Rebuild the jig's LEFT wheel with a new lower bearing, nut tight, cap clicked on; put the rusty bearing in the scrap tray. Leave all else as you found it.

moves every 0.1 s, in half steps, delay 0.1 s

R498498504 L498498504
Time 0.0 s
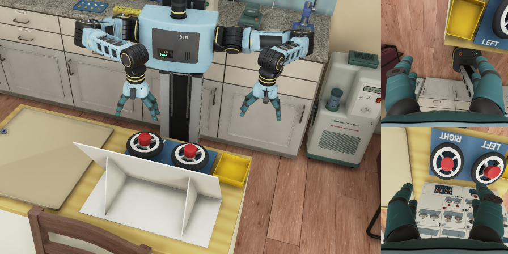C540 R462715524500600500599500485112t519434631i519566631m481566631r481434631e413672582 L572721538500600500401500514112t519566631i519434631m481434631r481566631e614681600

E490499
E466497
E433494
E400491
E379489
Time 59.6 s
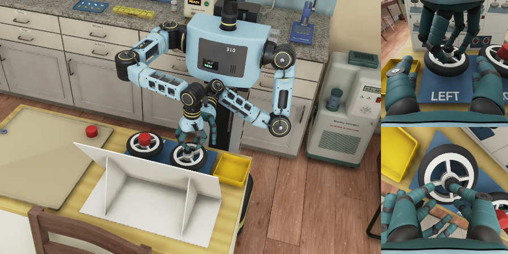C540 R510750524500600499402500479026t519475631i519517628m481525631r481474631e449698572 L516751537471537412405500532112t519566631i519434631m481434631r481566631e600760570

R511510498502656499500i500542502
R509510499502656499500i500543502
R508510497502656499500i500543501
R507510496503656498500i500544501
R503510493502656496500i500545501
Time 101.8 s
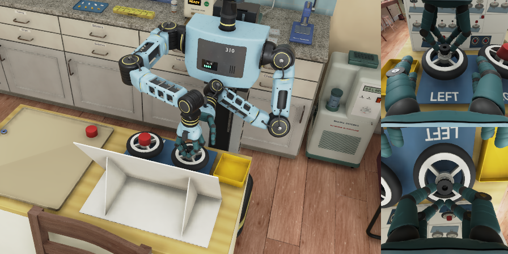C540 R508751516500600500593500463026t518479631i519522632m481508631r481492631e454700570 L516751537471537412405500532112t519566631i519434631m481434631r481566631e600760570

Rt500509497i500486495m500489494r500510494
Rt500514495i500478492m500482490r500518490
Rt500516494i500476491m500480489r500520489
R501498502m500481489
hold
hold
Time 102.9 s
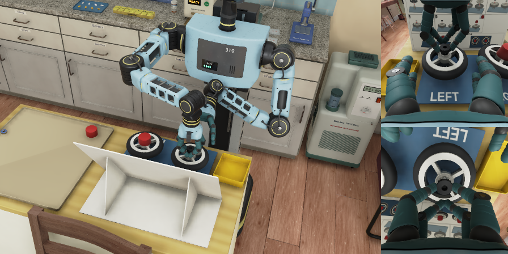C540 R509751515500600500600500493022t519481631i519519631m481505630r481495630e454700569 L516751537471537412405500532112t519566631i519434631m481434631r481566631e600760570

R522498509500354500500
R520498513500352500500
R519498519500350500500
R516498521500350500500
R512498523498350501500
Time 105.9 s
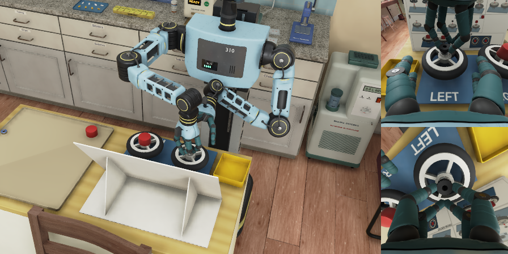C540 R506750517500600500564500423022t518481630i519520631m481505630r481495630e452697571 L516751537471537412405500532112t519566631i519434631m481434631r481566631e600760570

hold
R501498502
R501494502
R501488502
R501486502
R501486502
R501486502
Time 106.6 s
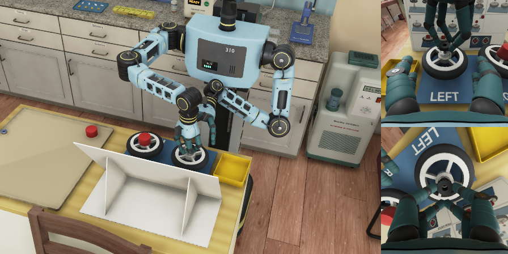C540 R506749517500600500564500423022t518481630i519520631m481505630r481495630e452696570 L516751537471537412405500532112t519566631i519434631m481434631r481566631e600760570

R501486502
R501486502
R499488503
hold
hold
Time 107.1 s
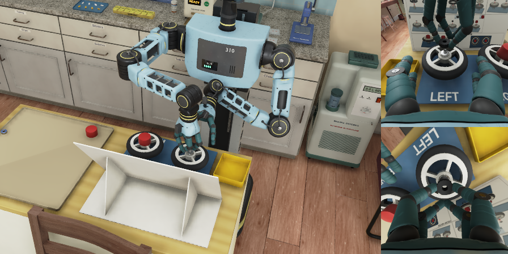C540 R506746517500600500564500423022t518481630i519520631m481505630r481495630e452695570 L516751537471537412405500532112t519566631i519434631m481434631r481566631e600760570

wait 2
R493498504500504500500
R482494509500510500500
R462490515500520500500
R441488523500532500500
R423486527500542500500
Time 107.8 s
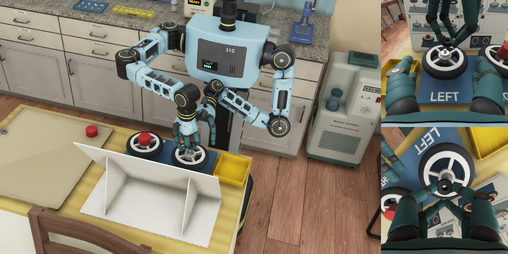C540 R504746518500600500561500421022t518481630i519520631m481505630r481495630e449695572 L516751537471537412405500532112t519566631i519434631m481434631r481566631e600760570

R413486531500548500500
R407488532500550500500
R405492534500552500500
R405494534500552500500
R404496535501552502500
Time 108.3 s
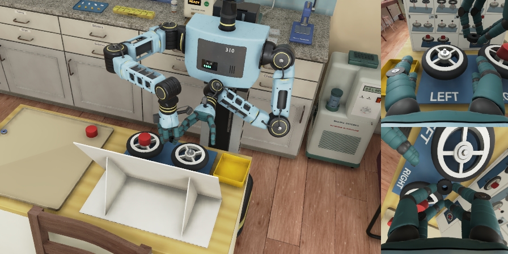C540 R487743523500600499533499406022t518481630i519520631m481505630r481495630e437695581 L516751537471537412405500532112t519566631i519434631m481434631r481566631e600760570

R404498535501552502500
R404500535501552502500
R405500534500552500500e459496563
R405498534500552500500
R405498534500552500500
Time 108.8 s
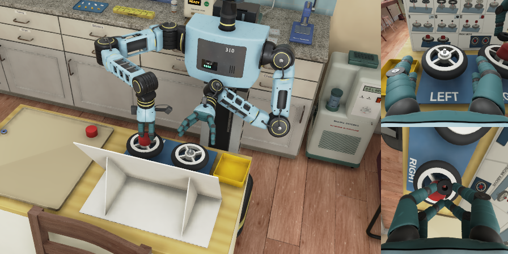C540 R467743530500600499498499400022t518481630i519520631m481505630r481495630e427695594 L515751537471537412405500532112t519566631i519434631m481434631r481566631e600760570

R406498535503552501500
R406500535503552501500
R406500535501552502500
R405500534500550500500
R405498534500550500500
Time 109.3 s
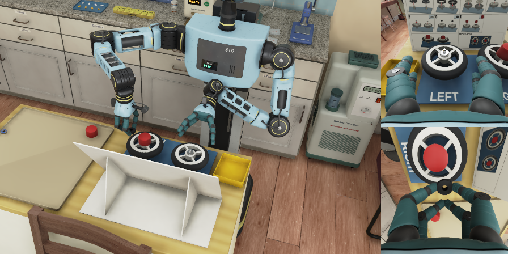C540 R448743536501600500463500407022t518481630i519520631m481505630r481495630e420695607 L515751537471537412405500532112t519566631i519434631m481434631r481566631e600760570

R405498534501552502500
R405498534501552502500
R405498534501552502500
R405498534501552502500
R406498535501552502500
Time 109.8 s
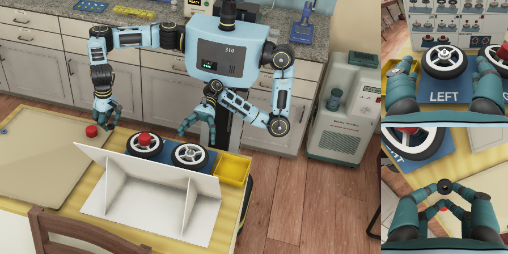C540 R429743543501600500433501426022t518481630i519520631m481505630r481495630e417695618 L515751537471537412405500532112t519566631i519434631m481434631r481566631e600760570

R406498535499552503500
R406502535498552501500
R405506534498552501500
R405514534500550500500
R407524532501550502500
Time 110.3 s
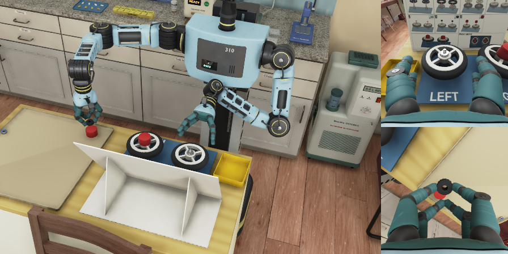C540 R410744549501600500411500454022t518481630i519520631m481505630r481495630e417695625 L515751537471537412405500532112t519566631i519434631m481434631r481566631e600760570

R408540534501550502500
R411560532501550502500
R424586529499544503500e498510501
R438606522499534503500
R460610516499522503500
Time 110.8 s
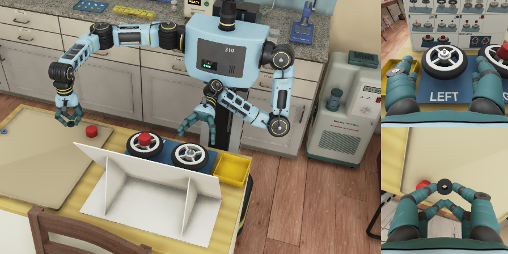C540 R391753555501600500401501487022t518481630i519520631m481505630r481495630e416697627 L515751537471537412405500532112t519566631i519434631m481434631r481566631e601760570

R478600509
R492576505498506501500
R499552503498502501500
R504528502
hold
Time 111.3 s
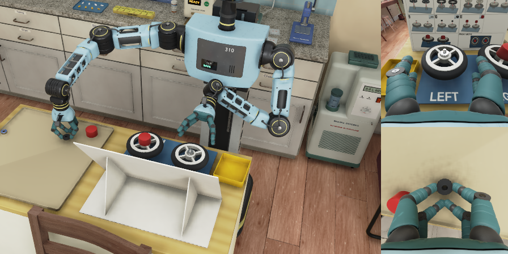C540 R385771557501600500400501497022t518481630i519520631m481505630r481495630e417701625 L515751537471537412405500532112t519566631i519434631m481434631r481566631e601760570

Rt500514495i500477489
hold
hold
Rt500507498i500488496m500490495r500510495
Rt500501500i500500501m500499500r500500499
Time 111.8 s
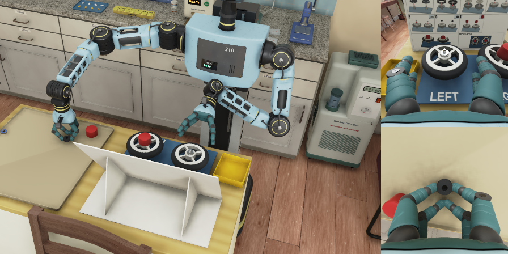C540 R385773557500600499400500497022t518481630i519519630m481505630r481495630e417701625 L515751537471537412405500532112t519566631i519434631m481434631r481566631e601760570

Rt500498500i500502501m500502500r500498500
Rt500496500i500504500m500504500r500496500
Rt500490500i500511500m500516500r500484501
Rt500489500i500513500m500519501r500482501
Rt500488500i500513500m500518501r500484501
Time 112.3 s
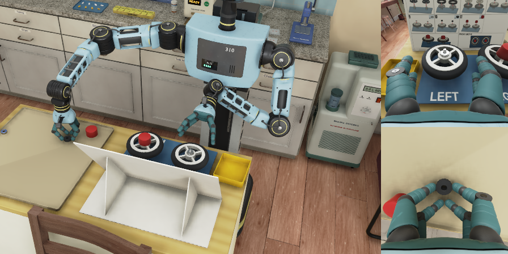C540 R386773557500600499400500497029t518477631i519522631m481510630r481489630e417701625 L516751537471537412405500532112t519566631i519434631m481434631r481566631e601760570

Rt500494500i500510500m500514500r500487500
Rt500503500i500503500m500512500r500490500
R503498501t500506500i500495500m500510500r500492500
R503490501t500506500i500493500
R501478502i500493499m500493499r500507499
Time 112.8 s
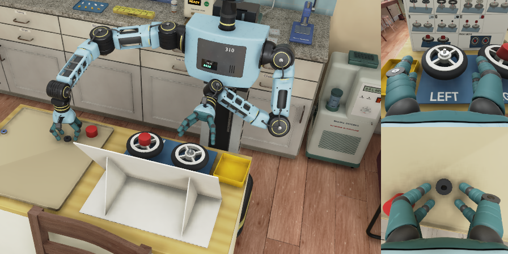C540 R386773557500600500400500497049t518469631i519534631m481530630r481471631e417701625 L515751537471537412405500532112t519566631i519434631m481434631r481566631e601760570

R501458502t500508498i500486497m500480496r500519496
R503440501t500514496i500478494m500471492r500527492
R503440501t500501500i500498501m500500501r500500501
R503452501t500494502i500507502m500511503r500489503
R503470501
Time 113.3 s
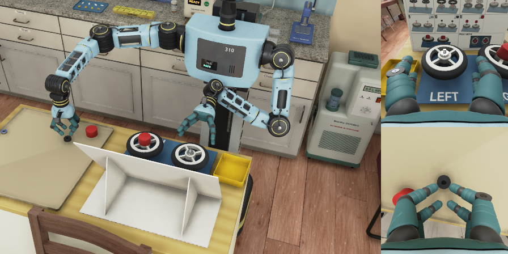C540 R386766557500600500400500497017t518481628i519515628m481512626r481489626e417699627 L515751537471537412405500532112t519566631i519434631m481434631r481566631e601760570

Rr500491502
hold
Ri500502501
hold
hold
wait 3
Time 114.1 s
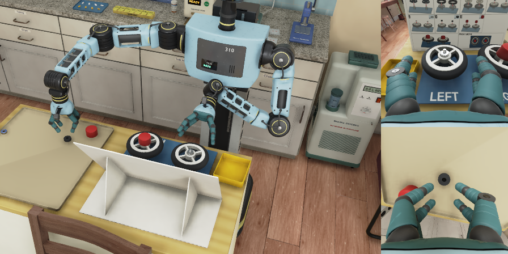C540 R386762557500600500400500497038t518473631i519527631m481527631r481473631e417698627 L515751537471537412405500532112t519566631i519434631m481434631r481566631e601760570

hold
Rt500498501i500502501m500502501r500498501
Rt500489503i500511503m500512503r500488503
Rt500477503i500522502m500525503r500475503
Rt500469500i500532500m500530501r500466500
Rt500472497i500530497m500529498r500474498
Rr500481497
hold
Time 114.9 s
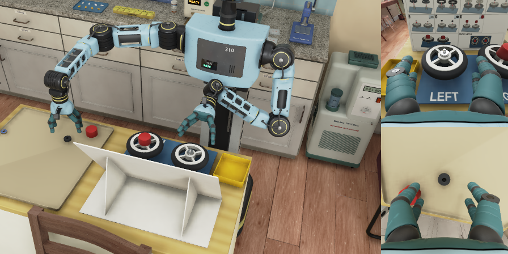C540 R386762557500600500400500497098t518442633i519556634m481555634r481443634e417698627 L515751537471537412405500532112t519566631i519434631m481434631r481566631e601760570

hold
Rm500502499r500498499
R503492501t500512500i500488500m500489499r500511499
R504482500
R509462499500498500500t500511500i500488500m500489500r500511500
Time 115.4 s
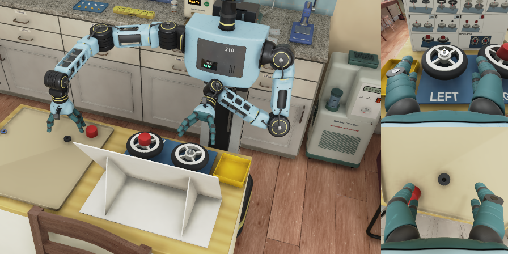C540 R386762557500600500400500497104t518441632i519561632m481561632r481439632e417698627 L515751537471537412405500532112t519566631i519434631m481434631r481566631e601760570

R515438498t500510499i500490499m500489499r500511499
R532418494500496500500t500511498i500489499m500489499r500512500
R556406488500494500500t500511493i500489494m500489495r500512496
R583410481501494502500t500515485i500487487m500487487r500513488
R606424473501494502500t500515483i500483482m500483482r500517482
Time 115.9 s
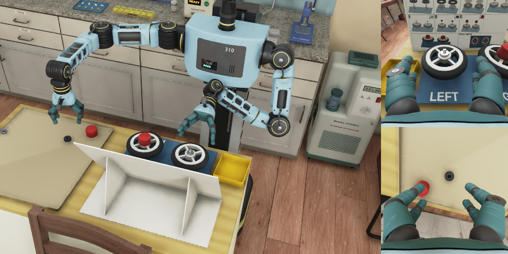C540 R391749555500600499400500495069t518458627i519543629m481544629r481456630e416696628 L515751537471537412405500532112t519566631i519434631m481434631r481566631e601760570

R623446470502494499500t500512486i500486485m500486485r500514484
R632466466502494499500t500509491i500489489m500489489r500511488
R639482465t500509495i500491493m500491493r500508492e502492470 Le498502501
R641492465502496499500t500510498i500492496m500492496r500508496e504490465
R641496465499496498500i500491498m500491498r500509498
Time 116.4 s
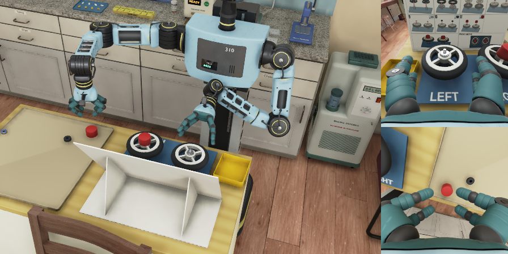C540 R415740549499600500400499491031t518477609i519525610m481525611r481475610e417694626 L515751537471537412405500532112t519566631i519434631m481434631r481566631e601760570

R641498465499494498500t500505500i500494499m500494499r500505499
R643500464t500503500i500495500m500494500r500505500
R644500466501494497500t500502499i500498499m500498499r500502499
R644502466t500504498i500495497m500495497r500506497
R641500465502494499500t500501499i500498499m500498499r500502499
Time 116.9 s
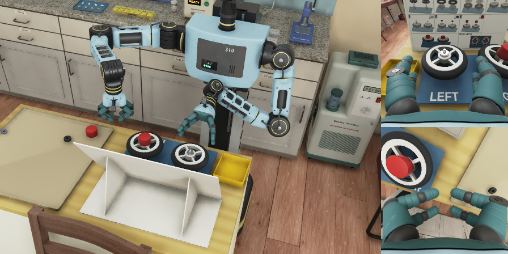C540 R442739542499600500401499488016t518484609i519517609m481517609r481482609e418693615 L515751537471537412405500532112t519566631i519434631m481434631r481566631e600760570

R641500465t500503498i500495497m500494497r500505497
R640500467500494500500t500498502i500501502m500501502r500500502
R640500467t500498502i500501502e547494409
R640500467499496498500e554492409
R641500465499496498500m500501501r500499501
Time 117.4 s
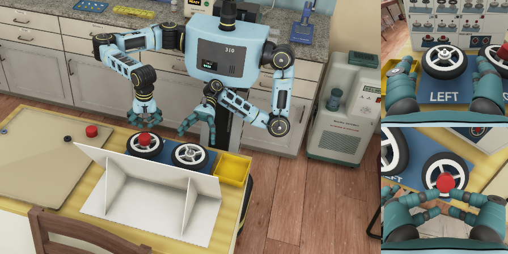C540 R470740535499600501401499484014t518485609i519515609m481515609r481485609e425693598 L515751537471537412405500532112t519566631i519434631m481434631r481566631e600760570

R641504465499494498500
R640512467
R637522466499494498500
R623536470
R601552477499496498500
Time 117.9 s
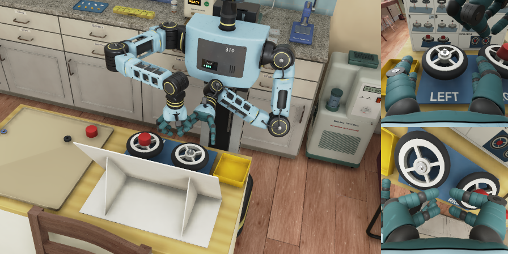C540 R497742527499600501402499481015t518484609i519515609m481515609r481485609e439693580 L516751537471537412405500532112t519566631i519434631m481434631r481566631e600760570

R573556485
R542552492
R519536497
R507520500
hold
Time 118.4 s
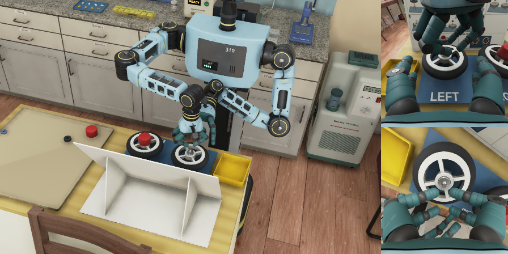C540 R509751524500600501402500480015t518484609i519515609m481515609r481485609e449697572 L516751537471537412405500532112t519566631i519434631m481434631r481566631e600760570

hold
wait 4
R498500501
hold
hold
hold
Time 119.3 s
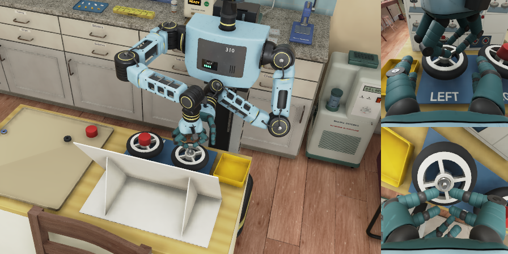C540 R509752524500600501402500480015t518484609i519515609m481515609r481485609e449697572 L516751537471537412405500532112t519566631i519434631m481434631r481566631e600760570

hold
R501500502
R502502503
R502506503
R502510503
R501512502
R501512502
R501512502
